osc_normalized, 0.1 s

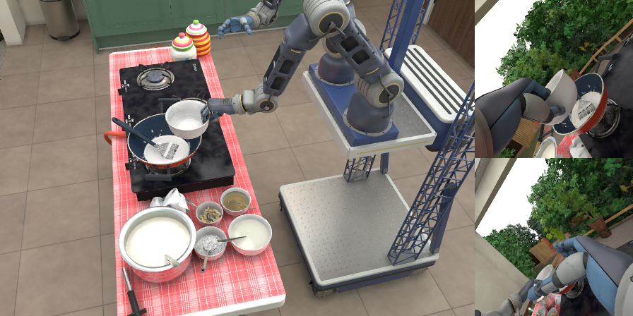R 580 -209 450, 29 95 9, 96 -29 2, 81, tips 13 -10 103, 18 89 104, 3 90 105, -11 90 102. L 733 41 295, 49 -15 -86, -82 25 -51, 0, tips 13 -32 104, 17 -42 105, 4 -42 104, -11 -41 101. Camera 909 1108 1247, -17 -66 -73, -97 24 1

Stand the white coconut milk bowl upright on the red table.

[0.000, 0.000, 0.000, 0.000, 0.000, 0.000, -1.00, 0.000, 0.000, 0.000, 0.000, 0.000, 0.000, 0.000, 0.000, 0.000, 0.000, 0.000, 0.000, -0.002, 0.011, 0.001, 0.000, 0.000, 0.000, 0.99, 0.000, 0.000, 0.000, 0.000, 0.000, 0.000, 0.000, 0.000, 0.000, 0.000, 0.000, 0.000]
